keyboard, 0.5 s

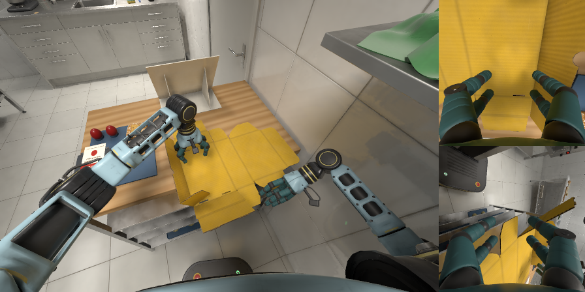R 171 569 214, -75 60 -29, -56 -80 -22, 51, tips 18 -33 131, 19 33 131, -19 34 131, -19 -33 131. L -101 537 382, 4 100 -1, -92 3 -38, 64, tips 19 40 131, 19 -40 131, -19 -40 131, -19 40 131. Base. Head -6 52. Camera 1511, 0 79 61, 100 0 0

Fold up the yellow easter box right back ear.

R> a13 f20 s2 j1 x1 L> d11 f50 w4 e1 j1
